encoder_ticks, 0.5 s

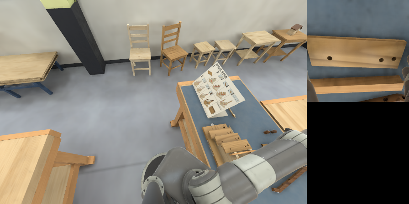R joints 27 80 -25 39 6 76 -17, 676 -443 21, 1 -1 -100, 66 -75 1, 152, tips 0 -105 168, 30 103 171, 0 103 171, -30 103 170. Torso joints 872. Base. Camera -5 199 867, 42 33 -84, 62 -78 0
2357,2954,1759,2493,2117,2910,1859,152,0,-105,168,30,103,171,0,103,171,-30,103,170,872,0,0,2048

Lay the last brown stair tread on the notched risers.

2358,2963,1762,2490,2121,2900,1863,152,0,-105,168,30,103,171,0,103,170,-30,103,170,872,0,0,2048
